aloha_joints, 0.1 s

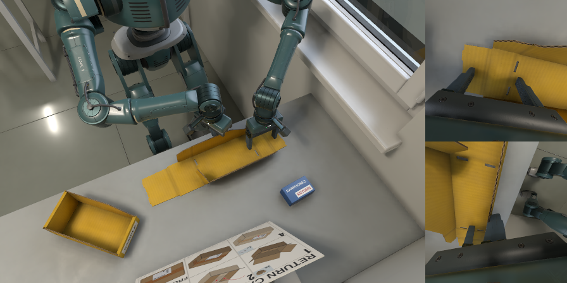R joints 65 16 -75 87 -110 91 136, 453 -5 81, -3 11 -99, -94 -35 -1, 0. L joints 86 26 -115 80 -94 59 52, 527 139 16, 10 -1 -99, -9 -100 0, 90. Torso joints 371. Base. Camera 891 -262 907, -44 24 -87, 51 86 -1
[1.496, 0.453, -2.001, 1.392, -1.643, 1.035, 0.904, 0.82, 1.135, 0.278, -1.307, 1.525, -1.924, 1.592, 2.381, 0.00, 0.371, 0.000, 0.000, 0.000]

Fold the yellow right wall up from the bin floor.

[1.467, 0.457, -2.000, 1.376, -1.633, 1.007, 0.873, 0.82, 1.139, 0.256, -1.309, 1.427, -1.929, 1.564, 2.311, 0.00, 0.370, 0.000, 0.000, 0.000]
